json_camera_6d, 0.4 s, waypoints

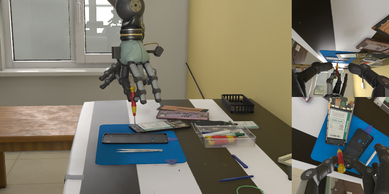R -33 -3 1140, 3 99 11, 58 7 -81, 5, tips 0 -12 144, 23 78 145, 0 11 146, -23 78 145. L -34 -38 1350, 3 85 -53, 100 -1 5, 29, tips 0 24 129, 23 -102 129, 0 -23 131, -23 -103 129. Base. Camera 1051, 0 -97 -22
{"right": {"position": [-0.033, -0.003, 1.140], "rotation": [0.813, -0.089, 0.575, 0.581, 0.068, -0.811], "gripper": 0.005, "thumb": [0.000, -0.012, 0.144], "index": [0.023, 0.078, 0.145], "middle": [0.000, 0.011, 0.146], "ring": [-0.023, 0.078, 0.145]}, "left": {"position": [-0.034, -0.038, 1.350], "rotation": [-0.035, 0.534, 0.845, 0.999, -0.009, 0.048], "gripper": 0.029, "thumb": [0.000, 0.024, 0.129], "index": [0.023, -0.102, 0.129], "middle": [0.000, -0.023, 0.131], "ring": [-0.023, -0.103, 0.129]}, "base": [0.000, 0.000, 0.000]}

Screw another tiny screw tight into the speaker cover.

{"right": {"position": [-0.032, -0.001, 1.143], "rotation": [0.950, 0.106, -0.294, -0.305, 0.104, -0.947], "gripper": 0.000, "thumb": [0.000, 0.006, 0.136], "index": [0.023, 0.078, 0.145], "middle": [0.000, -0.018, 0.130], "ring": [-0.023, 0.078, 0.145]}, "left": {"position": [-0.034, -0.038, 1.350], "rotation": [-0.036, 0.533, 0.845, 0.999, -0.009, 0.048], "gripper": 0.029, "thumb": [0.000, 0.024, 0.129], "index": [0.023, -0.102, 0.130], "middle": [0.000, -0.023, 0.131], "ring": [-0.023, -0.103, 0.129]}, "base": [0.000, 0.000, 0.000]}
